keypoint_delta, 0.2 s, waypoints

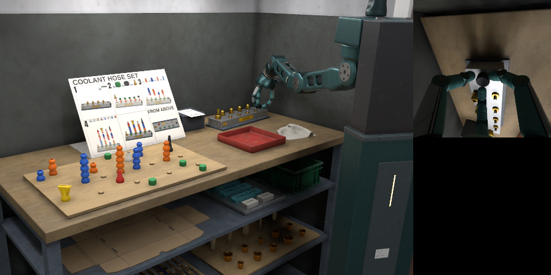R 267 484 2048, -22 97 8, 15 12 -98, 31, tips 0 -24 151, 20 12 151, -21 12 152. Base. Camera 548, 1 31 95, 100 -2 0

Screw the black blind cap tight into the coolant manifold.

R501500500497500504499501496t500499501i501501500m499501501 B500500500
